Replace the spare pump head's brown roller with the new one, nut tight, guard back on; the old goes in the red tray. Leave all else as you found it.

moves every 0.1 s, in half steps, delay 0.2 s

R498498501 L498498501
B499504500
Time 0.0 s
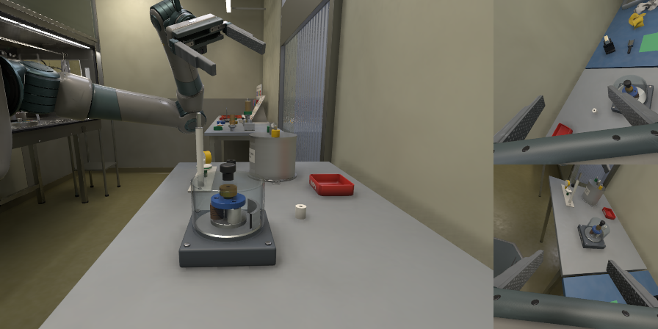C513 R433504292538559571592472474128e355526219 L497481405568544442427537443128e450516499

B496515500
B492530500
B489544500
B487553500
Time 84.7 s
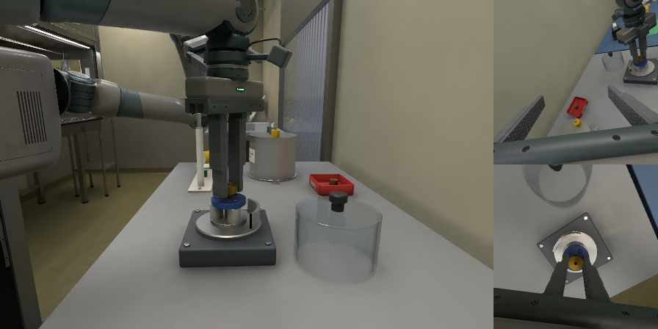C513 R492539358500600500432500427026e425476307 L497481447568544442427537442128e451516540

R497500497498620501500
R497500497498620501500
R497500497498622501500
R497500497498616501500
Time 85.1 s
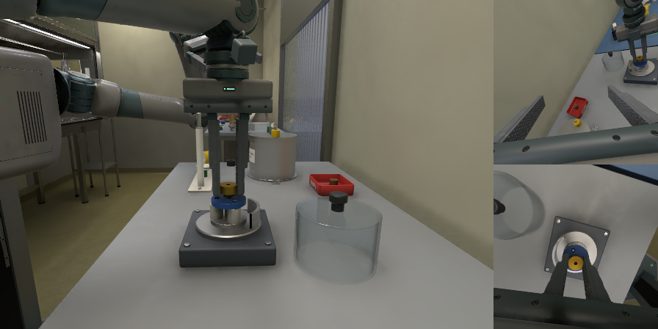C513 R492539358500600500400500493026e425475307 L497481447568544442427537442128e451516540

R497500497498580501500
hold
hold
R497500497500502500500
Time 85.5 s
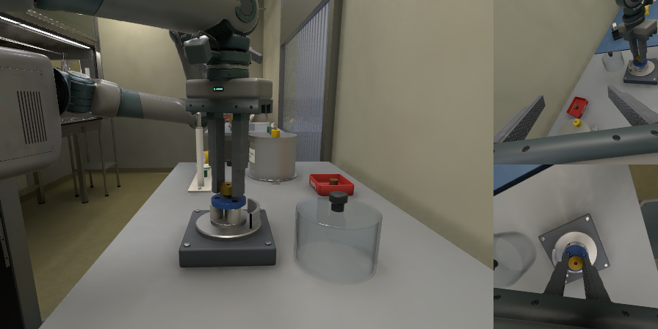C513 R492539358499600500415499552026e424473307 L497481447568544442427537442128e451516540

hold
hold
R497500497500496500510
R497500497500486500500
R497500497500448500500
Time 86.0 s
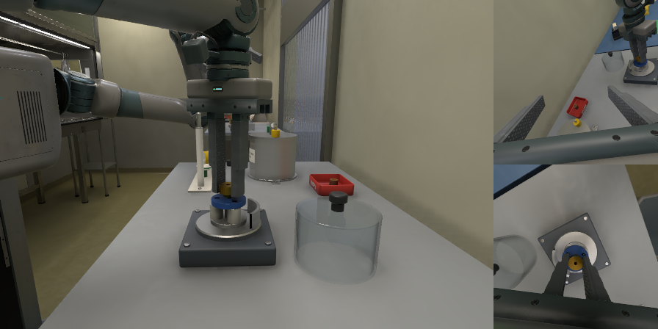C513 R492539358499600500416499554026e424472307 L497481447568544442427537442128e451516540

R497500497500406500500
R497500497500378500500
R497498500501368502500
R497498500501366502500
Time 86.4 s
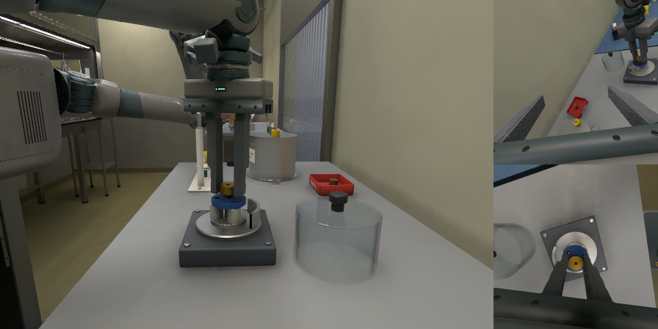C513 R492539358499600500405499530037e425473307 L497482447568544442427537442128e451516540

R497498500500366500500
R499498498500368500500e503506503
R497498500500368500500
R497498500500368500500
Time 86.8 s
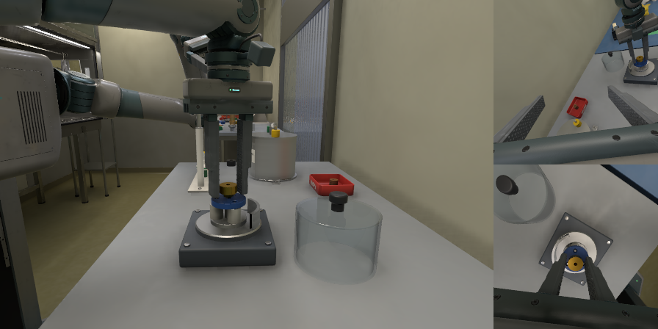C513 R493539358499600499413499451036e425476307 L498481447568544442427537442128e451516540

R497498500500368500500
R499498498501368502500
R499498498501368502500
R497498500501366502500
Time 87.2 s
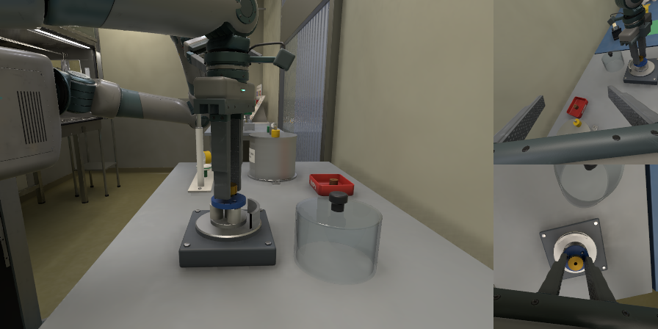C513 R493539358500600498477498403036e425477307 L497481447568544442427537442128e451516540

R497498500502366499500
R496498498502368499500
R497498497501368502500
R499498498501368502500
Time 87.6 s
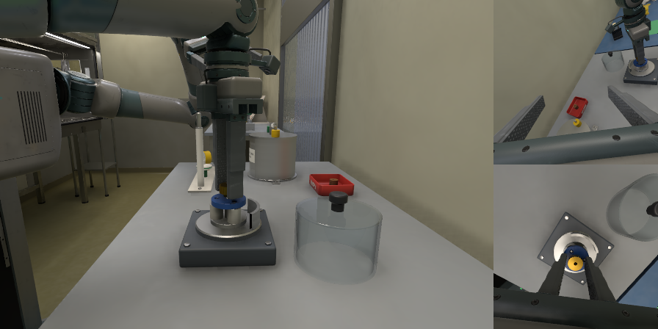C513 R493539358500600499556499417036e426480307 L498482447568544442427537442128e451516540

R497498500500368500500
R497498500500368500500
R496498498500366500500
R497498500501366502500
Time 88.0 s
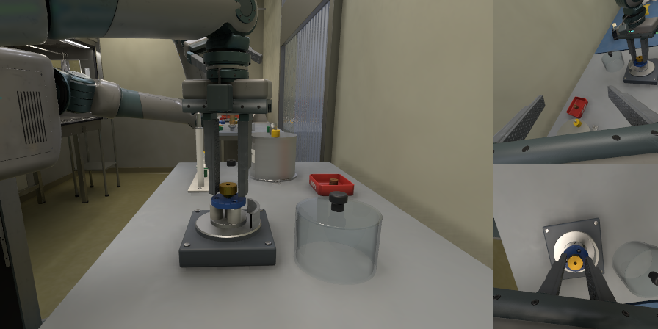C513 R493539358500600500599500484036e426482306 L498482447568544442427537442128e451516540

R497498500501368502500
R497498500500368500500e504502505
R497498500500368500500
R497498500500368500500
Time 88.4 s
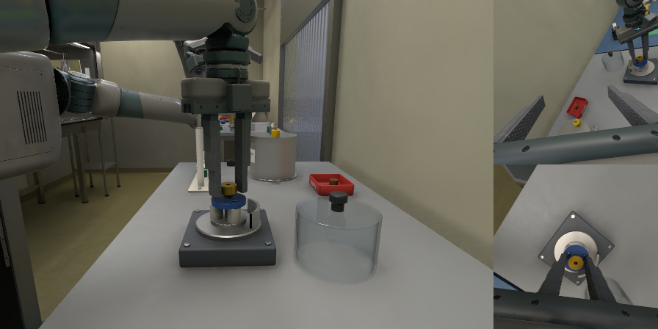C513 R493539358500600500578500562036e426483306 L497481447568544442427537442128e451516540

R497498500501368502500
R497498497501366502500
R497498497500374500500
R497498497500412500500
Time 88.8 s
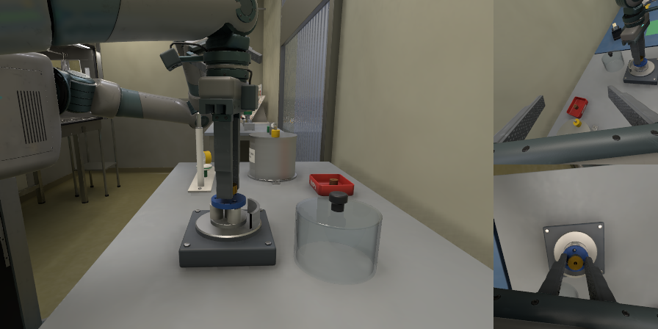C513 R493539358500600500508500600036e426484306 L497481447568544442427537442128e451516541

hold
hold
R497498500500498500463
hold
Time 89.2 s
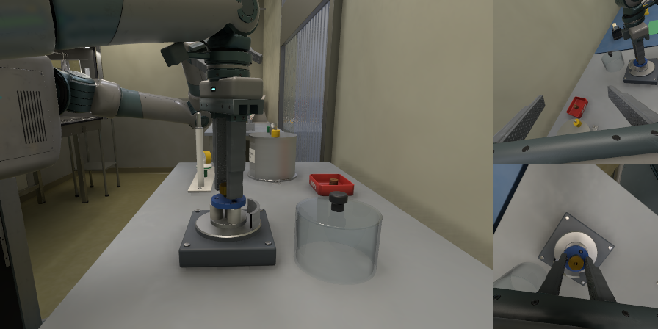C513 R492539358499600500451499587036e427485307 L497482447568544442427537442128e451516541

hold
hold
R499498498502508499500
R499498498500548500500
R499498498499590498500
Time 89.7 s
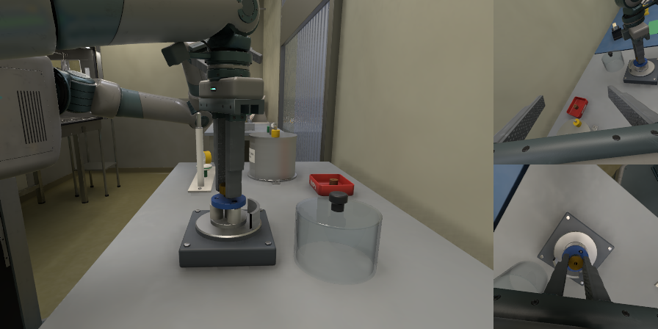C513 R492539358499600500451499587027e427485307 L497482447568544442427537442128e451516541

R499498498499622498500
R499498498499632498500
R499498498499634498500
R499498498499634498500e497488500
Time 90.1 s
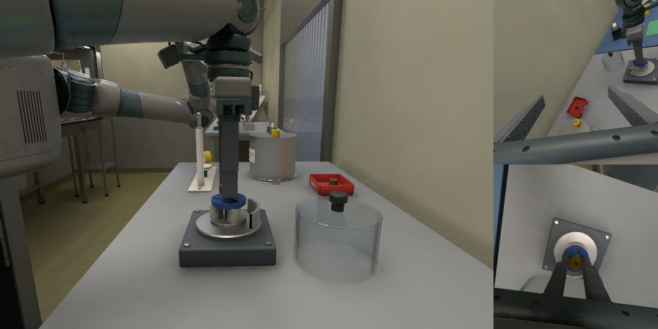C513 R492539358499600500493500600027e426485307 L497481447568544442427537442128e451516541

R499498498499634498500
R499498498499634498500
R499498498499634498500
R499498498497634500500
